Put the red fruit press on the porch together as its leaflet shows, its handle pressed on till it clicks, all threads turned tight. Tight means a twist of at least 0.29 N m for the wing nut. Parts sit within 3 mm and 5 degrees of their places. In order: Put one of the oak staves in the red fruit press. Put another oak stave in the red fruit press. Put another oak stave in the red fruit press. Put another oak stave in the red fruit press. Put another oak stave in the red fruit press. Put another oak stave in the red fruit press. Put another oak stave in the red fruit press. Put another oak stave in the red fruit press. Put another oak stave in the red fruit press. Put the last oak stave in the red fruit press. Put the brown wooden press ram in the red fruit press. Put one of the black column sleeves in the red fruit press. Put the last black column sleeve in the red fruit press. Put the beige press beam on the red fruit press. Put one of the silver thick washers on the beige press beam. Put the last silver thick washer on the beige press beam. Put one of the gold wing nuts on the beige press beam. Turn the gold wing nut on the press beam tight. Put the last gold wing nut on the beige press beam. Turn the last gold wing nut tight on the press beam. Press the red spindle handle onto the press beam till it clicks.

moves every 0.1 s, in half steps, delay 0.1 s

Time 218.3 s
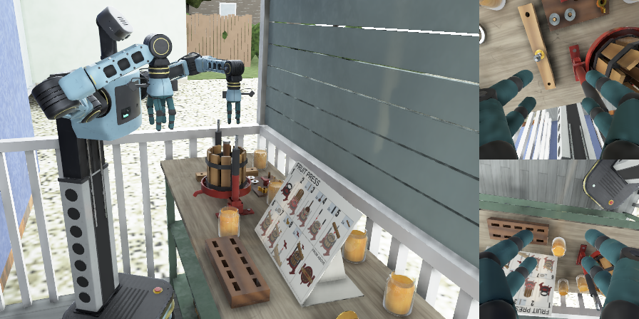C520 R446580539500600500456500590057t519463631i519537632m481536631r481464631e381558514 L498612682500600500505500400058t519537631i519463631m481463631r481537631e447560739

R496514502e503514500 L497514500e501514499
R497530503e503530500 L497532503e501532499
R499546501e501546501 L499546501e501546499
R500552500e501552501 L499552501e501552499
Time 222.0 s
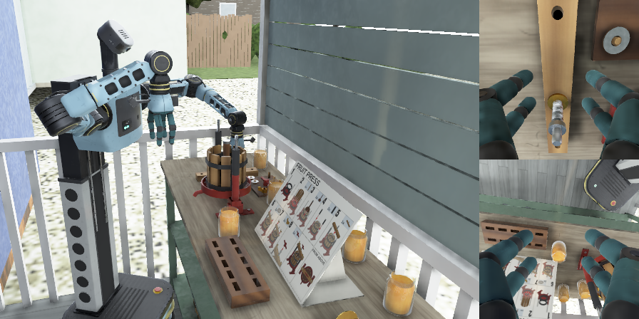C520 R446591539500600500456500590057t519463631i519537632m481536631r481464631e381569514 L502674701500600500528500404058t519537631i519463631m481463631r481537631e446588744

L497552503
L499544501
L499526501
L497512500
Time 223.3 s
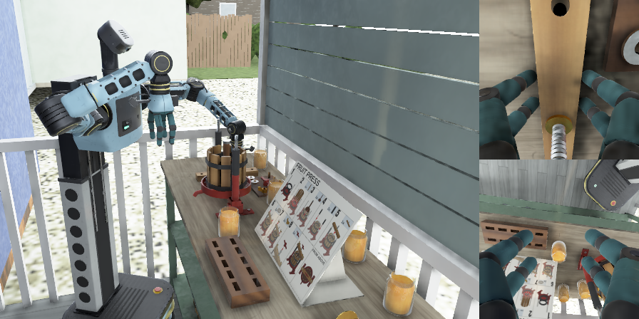C520 R446591539500600500456500590057t519463631i519537632m481536631r481464631e381569514 L502683701500600500528500404046t519531631i519469631m481469631r481531631e448591742

Lt500495500i500505500m500505500r500495500
Lt500499500i500501500m500501500r500499500
Lt500487497i500519495m500520495r500481495
Lt500475490i500537484m500538483r500464484
Lt500466484i500548472m500548471r500453472
Lm500547472r500454473
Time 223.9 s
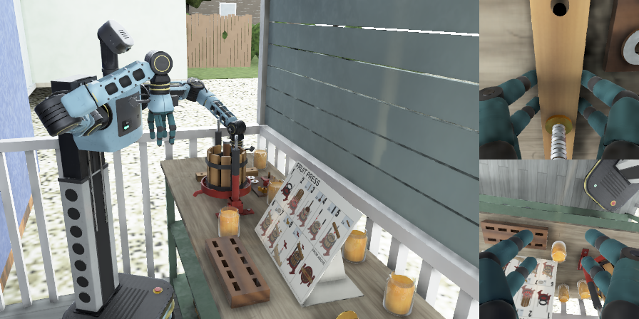C520 R446591539500600500456500590057t519463631i519537632m481536631r481464631e381569514 L502683701500600500528500404037t519526630i519473631m481473631r481526630e448591742

Lt500469485
Lr500455474
hold
hold
L499500501
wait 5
L497476500
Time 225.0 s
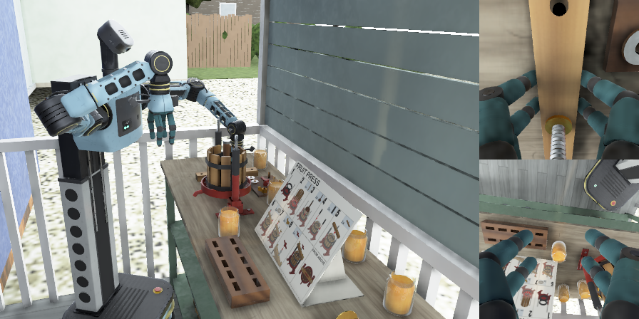C520 R446591539500600500456500590057t519463631i519537632m481536631r481464631e381569514 L502683701500600500528500404037t519526630i519473631m481473631r481526630e448591742

L497452500
L499422499
L497402500e483466515
L499376499499502501500
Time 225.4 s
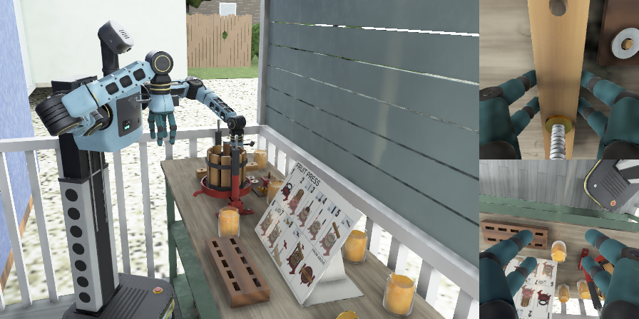C520 R446591539500600500456500590057t519463631i519537632m481536631r481464631e381569514 L502672702501600500528500404037t519526630i519473631m481473631r481526630e445588745

L498358496499506501500
L500350483500520503500
L500352465500536503500t499470487
L502362436500552503500
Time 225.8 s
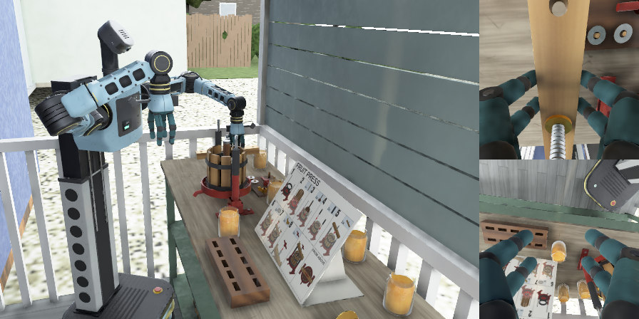C520 R446591539500600500456500590057t519463631i519537632m481536631r481464631e381569514 L502648699501600499519499402037t519526630i519473631m481473631r481526630e442581747

L506372412501562501500
L506386392501572501500e552450433
L507398380501578501500e556448418
L506410371500582503500e555452407
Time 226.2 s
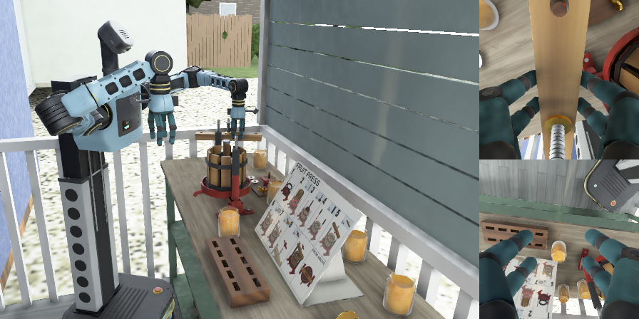C520 R446591539500600500456500590057t519463631i519537632m481536631r481464631e381569514 L504630685501600500484500401037t518526630i519473631m481473631r481526630e447576741

L508418367499582501500e554460397
L506420365500582500500e548466391
L506422365500582500500e541468381
L506422365500578500500e532470373
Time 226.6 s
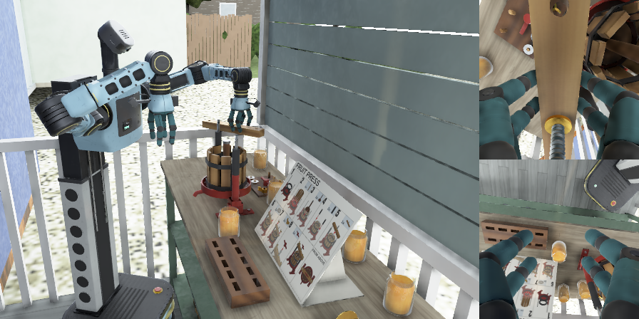C520 R446591539500600500456500590057t519463631i519537632m481536631r481464631e381569514 L506614659500600500433500425037t518526630i519473631m481473631r481526630e459566719

L508422367500574500500e522472364
L505426373500564500500e512476360
L505430381500554500500e497480357
L503442404499540499500
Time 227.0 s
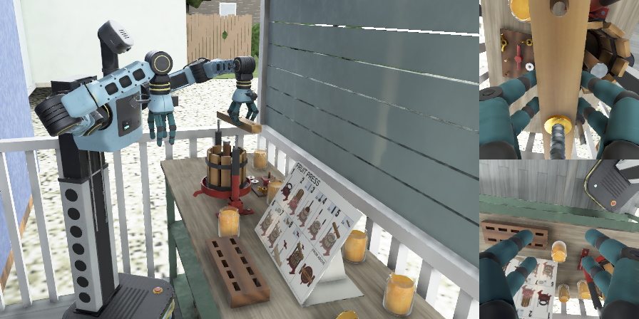C520 R446591538500600500456500590057t519463631i519537632m481536631r481464631e381569514 L508601636499600500409499459037t518526630i519473631m481473631r481526630e461562695

L501456429499526499500
L500474462
L500488486501504499500
L499496501
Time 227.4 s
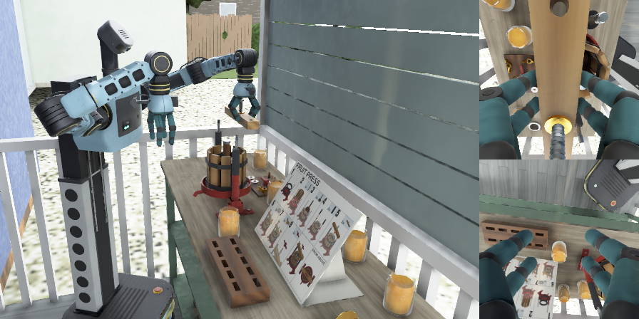C520 R446591538500600500456500590057t519463631i519537632m481536631r481464631e381569514 L509596626499600499405499469037t518526630i519473631m481473631r481526630e460561683

hold
hold
hold
hold
L495496506
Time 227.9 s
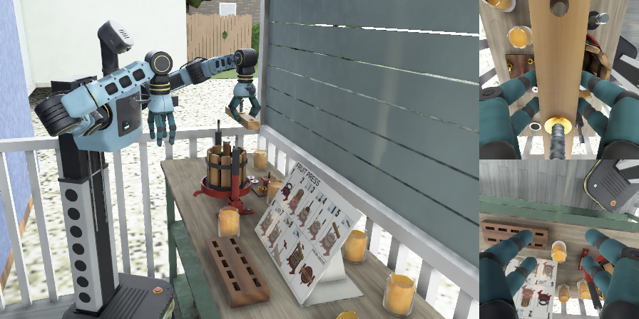C520 R446591538500600500456500590057t519463631i519537632m481536631r481464631e381569514 L509596626500600500405500470037t518526630i519473631m481473631r481526630e460561682

L495496509
hold
hold
hold
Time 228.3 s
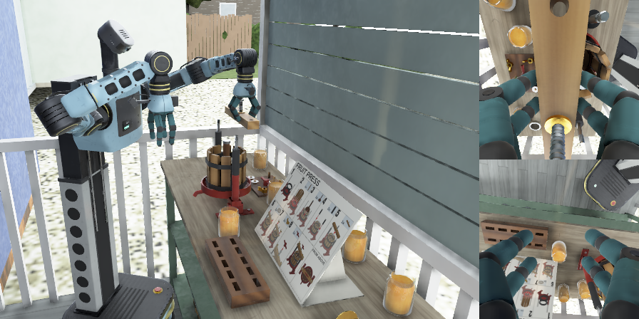C520 R446591539500600500456500590057t519463631i519537632m481536631r481464631e381569514 L509596626500600500405500469037t518526630i519473631m481473631r481526630e460560683

Lt501470488m500547471
hold
L489498500
L473500497503500500500
L453502491504500498500
L436502486506500497500
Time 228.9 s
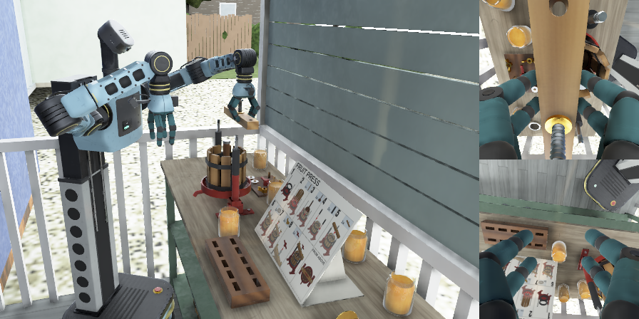C520 R446591538500600500456500590057t519463631i519537632m481536631r481464631e381569514 L507596626500600500405500470037t519526630i519473631m481473631r481526630e460560683

L435508485
L445516489506500500500
L464518494
L482512499
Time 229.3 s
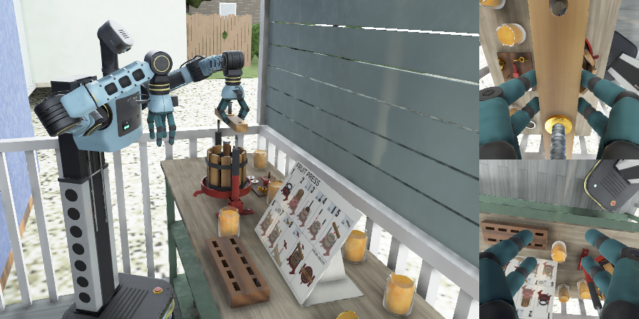C520 R446591538500600500456500590057t519463631i519537632m481536631r481464631e381569514 L497598623502600503405503470037t519526630i519473631m481473631r481526630e460559687

L493504502
hold
hold
hold
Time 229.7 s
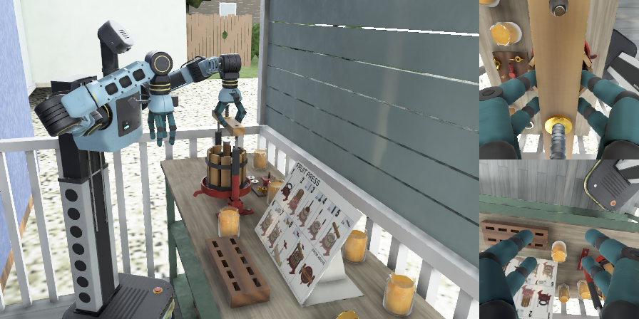C520 R446591539500600500456500590057t519463631i519537632m481536631r481464631e381569514 L495600622501600503405502470037t519526630i519473631m481473631r481526630e460560688

L497498503500500500500
L497500503
L497506503
L496510504
L496512504
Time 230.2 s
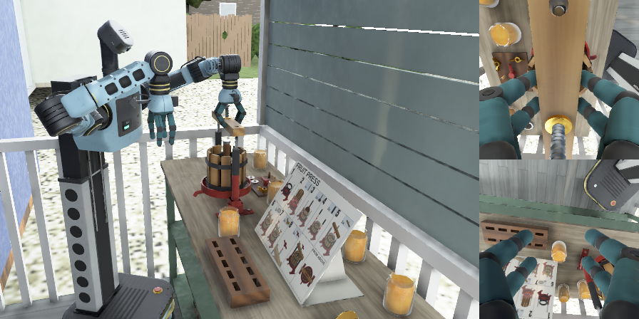C520 R446591538500600500456500590057t519463631i519537632m481536631r481464631e381569514 L495601622501600503405502470037t519526630i519473631m481473631r481526630e460560688

L499512504
hold
hold
L497498503
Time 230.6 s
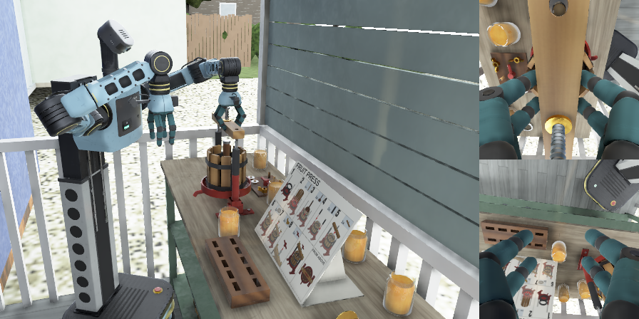C520 R446591539500600500456500590057t519463631i519537632m481536631r481464631e381569514 L495603622501600503405502469037t519526630i519473631m481473631r481526630e461561689

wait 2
L496506502
L496516502
L497524503
L497522503
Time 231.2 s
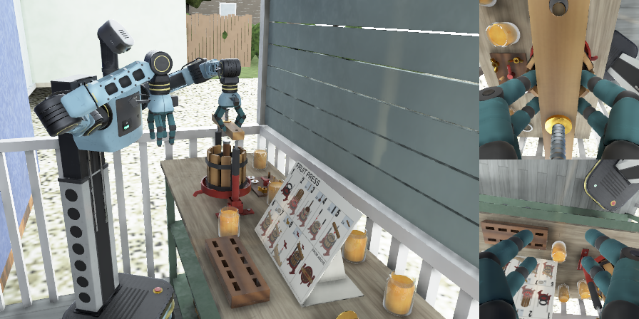C520 R446591539500600500456500590057t519463631i519537632m481536631r481464631e381569514 L495605622501600503405502470037t519526630i519473631m481473631r481526630e461562689

L497514503500500500500
hold
hold
hold
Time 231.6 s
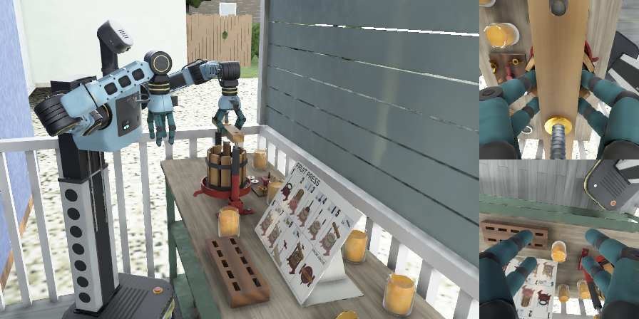C520 R446591539500600500456500590057t519463631i519537632m481536631r481464631e381569514 L495607622502600503405503470037t519526630i519473631m481473631r481526630e462563690

L500506500501496501500
L503504500501492501500
L504502501501496501500
L504502504500504500500
L502504507500510500500
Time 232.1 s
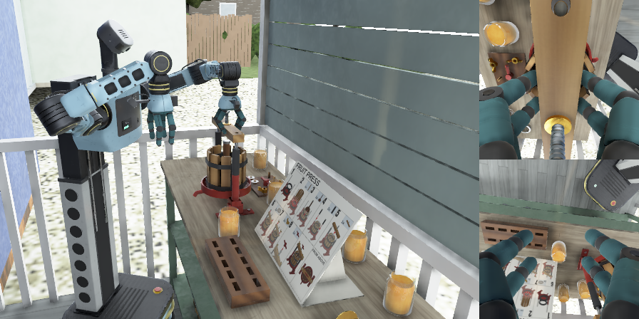C520 R446591539500600500456500590057t519463631i519537632m481536631r481464631e381569514 L495607622501600503405502468037t519526630i519473631m481473631r481526630e462563689

L499504510500512500500
L496504510501504501500
L492502509503496500500i500547471r500454473
L492498506501490499500
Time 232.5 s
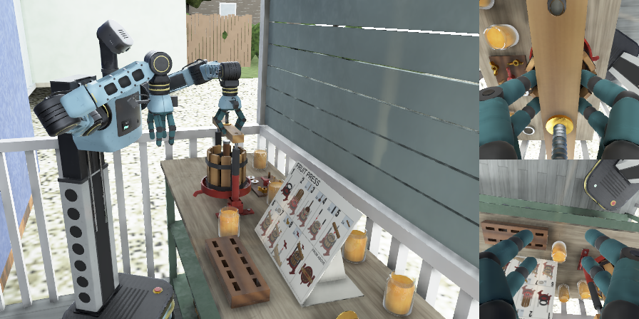C520 R446591538500600500456500590057t519463631i519537632m481536631r481464631e381569514 L495608623501600503404502472037t520526630i519473631m481474631r481527630e462563690

L490496502501488499500
L490494499500496500500
L490494496500504500500
L493494493500510500500
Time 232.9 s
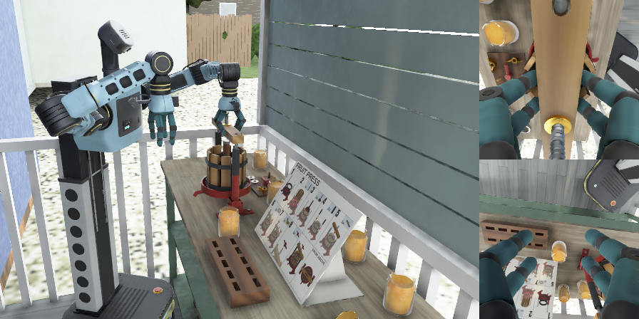C520 R446591539500600500456500590057t519463631i519537632m481536631r481464631e381569514 L495608623502600503405502468037t519526630i519473631m481473631r481526630e462563691

L496494493501512501500
L498496493501504501500t499471489m500547471
L500496494500496500500
L499498499
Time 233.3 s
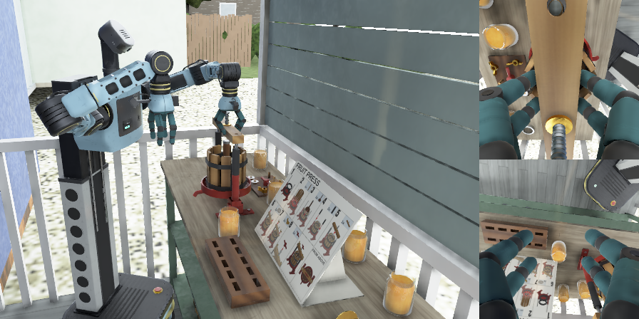C520 R446591539500600500456500590057t519463631i519537632m481536631r481464631e381569514 L495608622501600503404502472037t519526630i519473631m481473631r481526630e462563689

L497502503
hold
hold
hold
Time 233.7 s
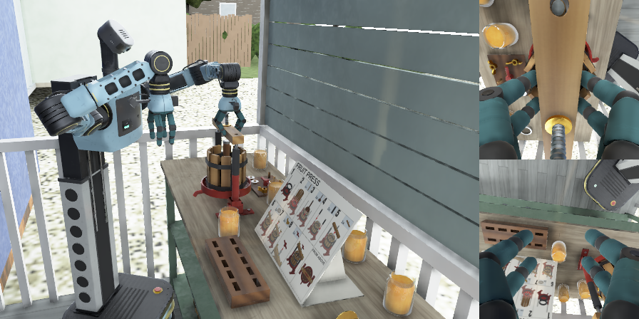C520 R446591539500600500456500590057t519463631i519537632m481536631r481464631e381569514 L495608622501600502405502470037t518526630i519473630m481473631r481526630e462563690

hold
L496512502
L496528502e503506500
L497536503
L497530503
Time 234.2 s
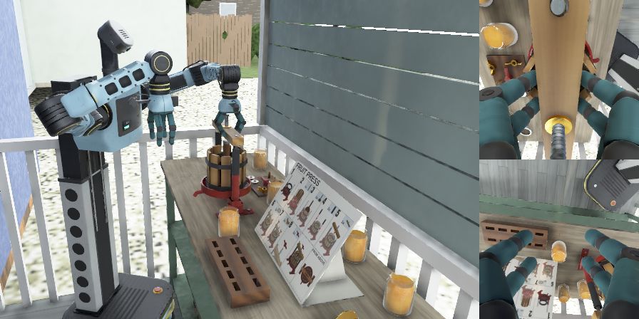C520 R446591539500600500456500590057t519463631i519537632m481536631r481464631e381569514 L495612622501600502405502470037t518526630i519473630m481473631r481526630e462564691

L497518503
hold
hold
hold
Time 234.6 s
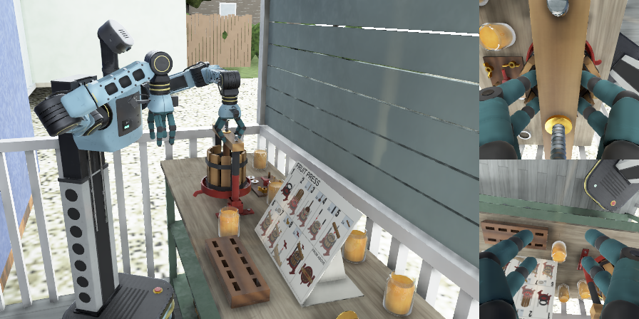C520 R446591538500600500456500590057t519463631i519537632m481536631r481464631e381569513 L495615622501600502405502470037t518526630i519473630m481473631r481526630e463565691

L496500502t500484496i500527490m500527490r500474491
Lt500501500i500501500m500501500r500501500
Lt500502500i500498500m500498500r500502500
Lt500504500i500496500m500496500r500504500
Lt500510500i500491500m500490500r500510500
L497498503t500514500i500486500m500486499r500514500
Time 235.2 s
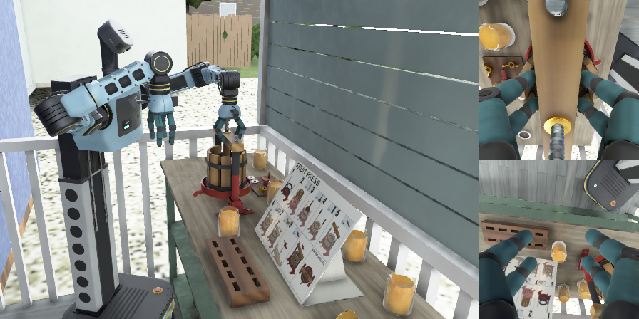C520 R446591538500600500456500590057t519463631i519537632m481536631r481464631e381569514 L495615622501600503405502470047t519531630i519468631m481468631r481531631e463565691

Li500488500m500489499
Lt500506500i500494500m500494500r500507500
hold
hold
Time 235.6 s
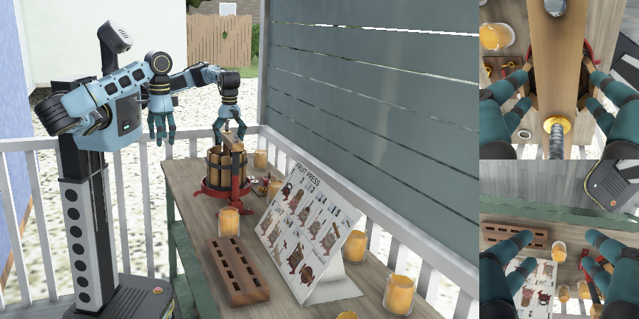C520 R446591538500600500456500590057t519463631i519537632m481536631r481464631e381569514 L495615622501600503405502470068t519542631i519458631m481457631r481542631e463565691

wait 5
L500498503
hold
hold
hold
L499474501t500487500i500512500m500512500r500488500
L499446501
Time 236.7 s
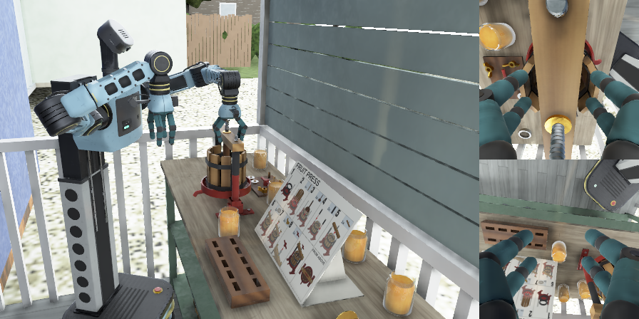C520 R446591538500600500456500590057t519463631i519537632m481536631r481464631e381569514 L495615622501600503405502470068t519542631i519458631m481458631r481542631e463565691

L499416501t500488500i500512500m500512500r500488500
L499398504t500488500i500512500m500512500r500488500
L499376510500494500500t500496500i500505500m500505500r500495500
L505366521500484500500t500496500i500506499m500507499r500494499
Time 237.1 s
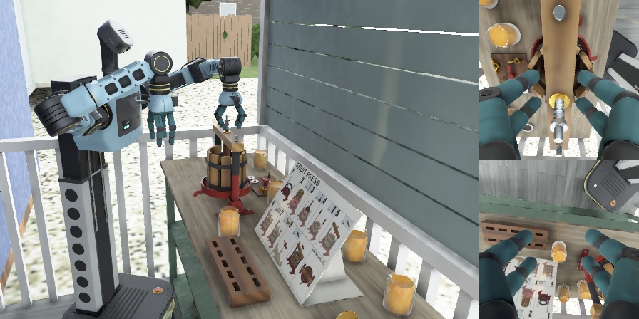C520 R446591538500600500456500590057t519463631i519537632m481536631r481464631e381569514 L496600622501600503405502470037t519525631i519472631m481472631r481527631e461561689

L520396560499472499500t500497500i500504500m500505500r500496500
L535448599499462499500i500505500m500505500r500495500
L547510627499452499500t500500501i500500501m500501500r500500501e505504593
L550554636500444500500t500497500i500506499m500506499r500494499
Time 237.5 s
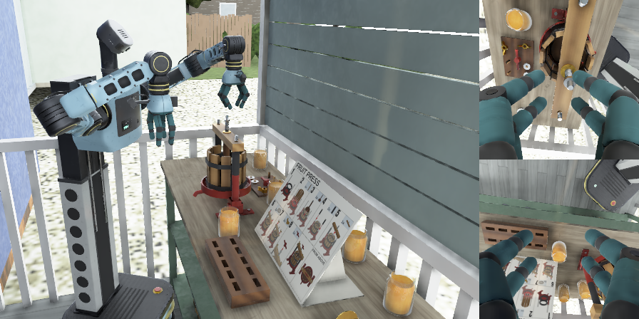C520 R446591538500600500456500590057t519463631i519537632m481536631r481464631e381569514 L501585636501600502413502450029t519522631i519477631m481477631r481522631e458555695

L549582632500438500500t500501500i500501500m500501500r500499500
L546594623500434500500t500496499i500506499m500506499r500494499
L541604616499432499500t500499500i500500501m500499500r500501500
L538610611499430499500t500499500
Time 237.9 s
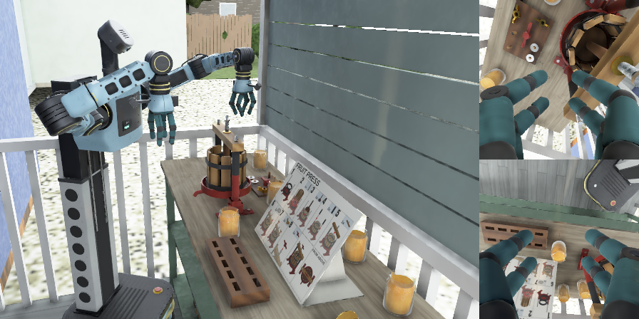C520 R446591539500600500456500590057t519463631i519537632m481536631r481464631e381569514 L509599656501600502435502424024t519521631i519480631m481481631r481519631e459560709

L537618604499430499500
L535626597499430501500t500501500i500499500e493548554
L532634585500432500500
L528640576500432500500
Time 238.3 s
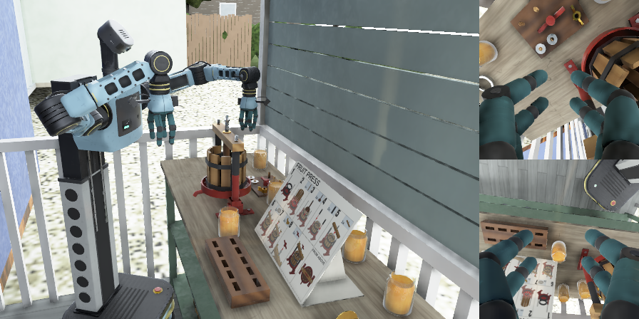C520 R446591539500600500456500590057t519463631i519537632m481536631r481464631e381569514 L516623675500600501477501403025t519521631i519479631m481479631r481521631e457570724

L522644564499436499500
L517648552499440499500
L512650539499448499500
L508644527499456499500
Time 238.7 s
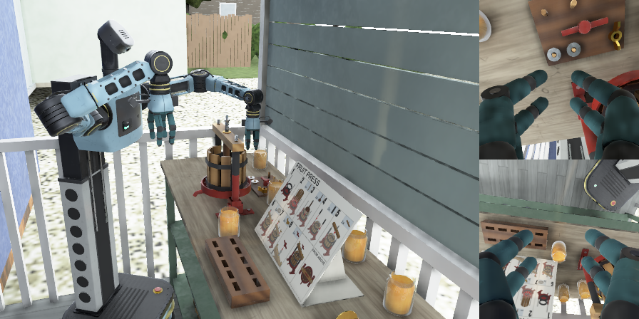C520 R446591539500600500456500590057t519463631i519537632m481536631r481464631e381569514 L520649685499600500515500401026t519521631i519479631m481479631r481521631e458581728

L503620517500468497500e512544487
L499590507500480497500e511532486
L499550501500490497500
hold
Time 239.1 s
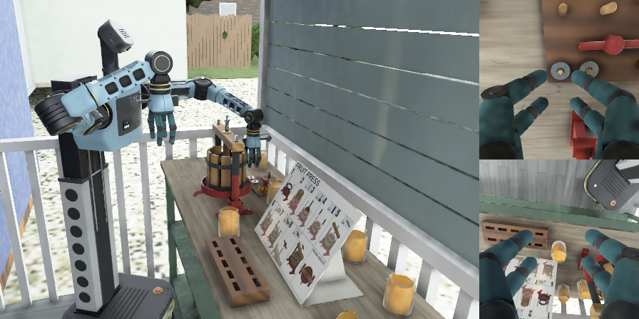C520 R446591539500600500456500590057t519463631i519537632m481536631r481464631e381569513 L520667687499600500530500405026t519521631i519479631m481479631r481521631e459587726

L499504499
hold
L499498499500500500500
hold
hold
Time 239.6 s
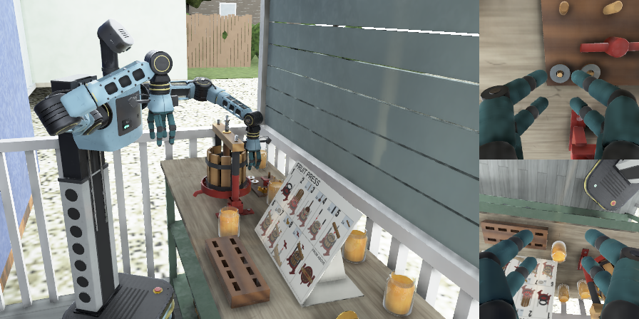C520 R446591539500600500456500590057t519463631i519537632m481536631r481464631e381569513 L520668687500600500530500405026t519521631i519479631m481479631r481521631e459587726

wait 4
L499498499
hold
hold
hold
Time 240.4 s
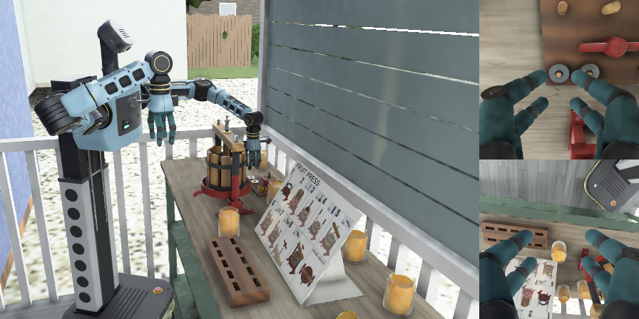C520 R446591539500600500456500590057t519463631i519537632m481536631r481464631e381569513 L521668687500600500530500405026t519521631i519479631m481479631r481521631e459587726

L496522502
L494544503
L494558503
L496560502
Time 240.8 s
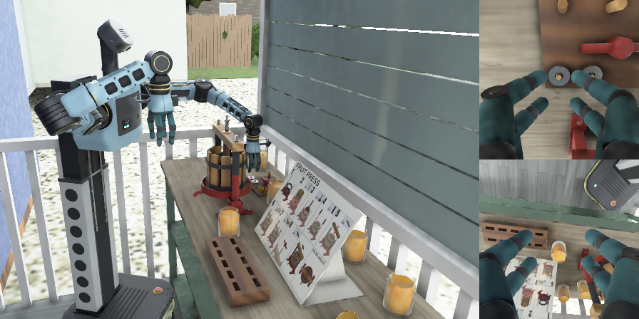C520 R446591539500600500456500590057t519463631i519537632m481536631r481464631e381569513 L520674687500600500530500405026t519521631i519479631m481479631r481521631e460590724

L497554500
L497546500
L497528503
hold
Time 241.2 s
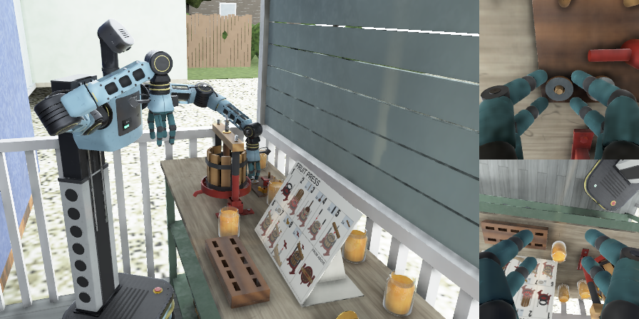C520 R446591539500600500456500590057t519463631i519537632m481536631r481464631e381569513 L520682687499600500530500405026t519521631i519479631m481479631r481521631e460594722

L499502501
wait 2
Lt500496500i500505500m500504500r500496500
L497500500
Lt500496500
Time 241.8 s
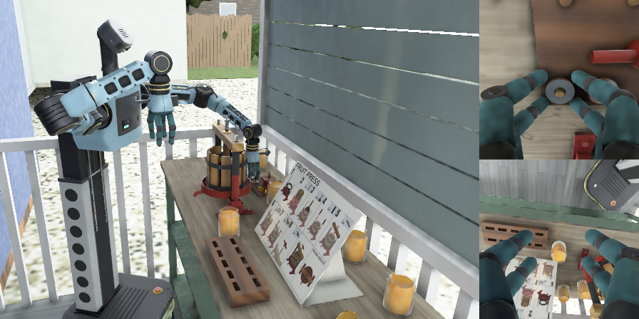C520 R446591539500600500456500590057t519463631i519537632m481536631r481464631e381569513 L520682687500600500530500405023t519520631i519480631m481480631r481520631e460594722

Lt500496500i500505500m500504500r500496500
L500498500t500496500i500505500m500504500r500496500
Lt500496500i500505500m500504500r500496500
Lt500496500i500505500m500504500r500496500
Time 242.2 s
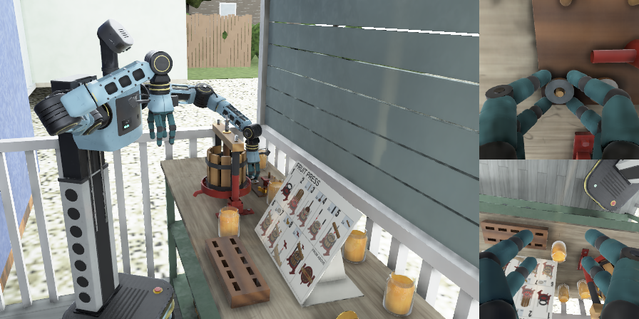C520 R446591539500600500456500590057t519463631i519537632m481536631r481464631e381569513 L520682687500600500530500405014t519515631i519485631m481484631r481516631e460594722

Lt500499500i500502500m500501500r500499500
Lt500497499i500507498m500506498r500494498
Lt500494497i500512495m500511496r500490496
Lt500492497i500514494m500513495r500487495
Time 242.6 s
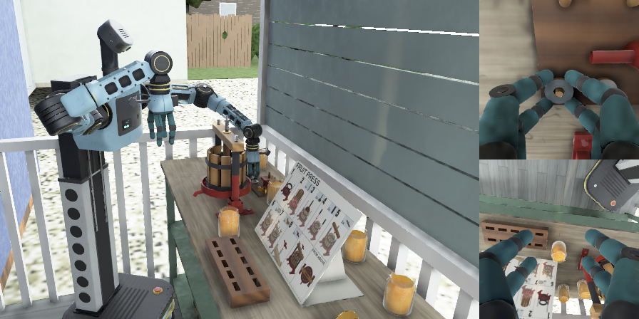C520 R446591539500600500456500590057t519463631i519537632m481536631r481464631e381569513 L520682687500600500530500405010t519513631i519487631m481487631r481514631e460594722

Lt500493497i500512495m500511495
hold
L496494502r500489495
L496476502
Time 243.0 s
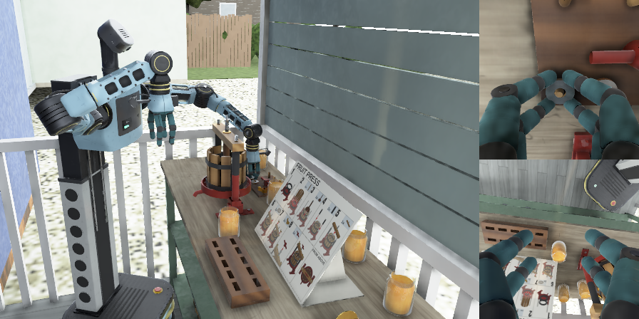C520 R446591539500600500456500590057t519463631i519537632m481536631r481464631e381569513 L520682687500600500530500405005t519511630i519489630m481488630r481514631e460594722

L497452500
L497422500500502500500
L497398500500506500500
L491374497500512500500
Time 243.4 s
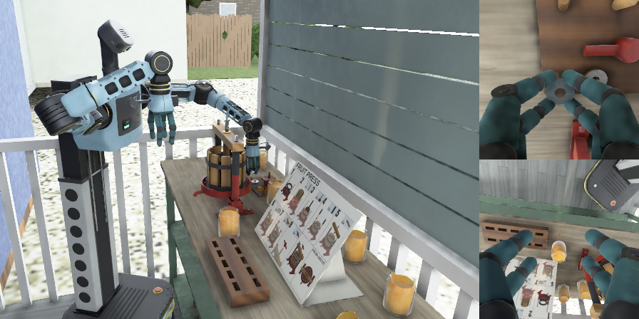C520 R446591539500600500456500590057t519463631i519537632m481536631r481464631e381569513 L520671687501600500529500404005t519511630i519490630m481488630r481514630e459589726

L487360496500516500500e485438522
L480350492499520501500
L473350488500522503500
L464352483500524503500
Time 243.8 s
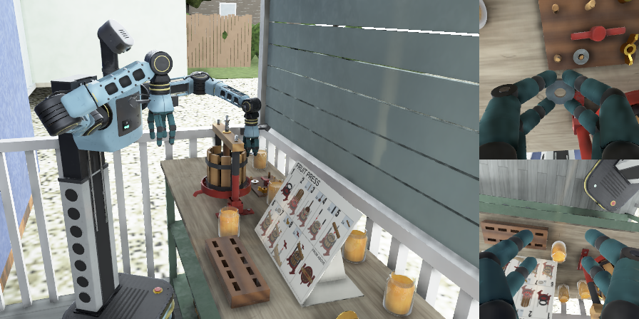C520 R446591539500600500456500590057t519463631i519537632m481536631r481464631e381569514 L517646685501600499518499402005t519511630i519490630m481488630r481514630e456578731

L457354479501526501500
L447358475501526501500
L437362468501526501500
L425370462500526503500e484452499
